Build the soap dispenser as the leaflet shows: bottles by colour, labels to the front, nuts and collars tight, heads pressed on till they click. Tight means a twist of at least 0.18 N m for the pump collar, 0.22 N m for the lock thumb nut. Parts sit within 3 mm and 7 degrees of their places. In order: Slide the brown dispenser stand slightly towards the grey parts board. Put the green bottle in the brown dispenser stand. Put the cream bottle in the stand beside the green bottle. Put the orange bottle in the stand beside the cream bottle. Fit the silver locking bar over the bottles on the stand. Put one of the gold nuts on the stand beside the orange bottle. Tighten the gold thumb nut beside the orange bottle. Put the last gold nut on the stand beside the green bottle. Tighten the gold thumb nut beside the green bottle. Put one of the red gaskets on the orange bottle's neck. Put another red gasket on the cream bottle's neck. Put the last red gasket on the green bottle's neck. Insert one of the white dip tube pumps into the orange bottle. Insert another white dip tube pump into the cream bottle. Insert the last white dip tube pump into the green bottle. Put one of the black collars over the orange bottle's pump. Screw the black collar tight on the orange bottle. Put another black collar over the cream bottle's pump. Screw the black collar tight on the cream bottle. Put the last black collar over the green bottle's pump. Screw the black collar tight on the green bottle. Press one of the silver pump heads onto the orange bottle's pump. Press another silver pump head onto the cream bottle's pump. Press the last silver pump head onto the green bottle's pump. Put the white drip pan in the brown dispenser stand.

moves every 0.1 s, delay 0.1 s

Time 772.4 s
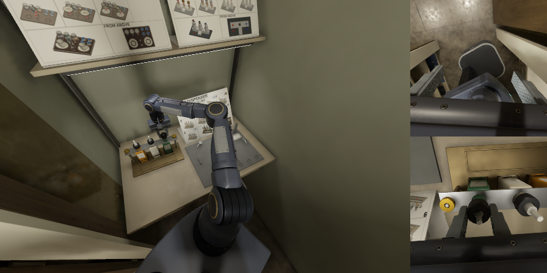C548 R436654388499600500411500454034e511593364 L399600195500600500480500598110e471547164 E455548

R501505499
R501504499
R501503499
hold
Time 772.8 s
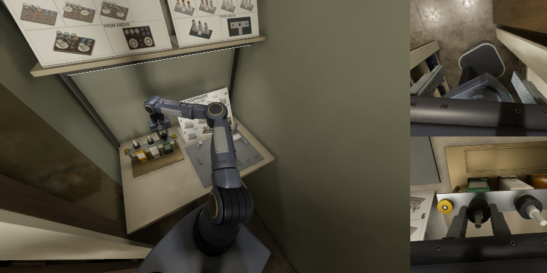C548 R436656388499600501411500454034e511594364 L399600195500600500480500598110e471547164 E455548

hold
R501501499500517500500
R501500499499536500500e499500500
R501500499499551500500
R501500499499559500500
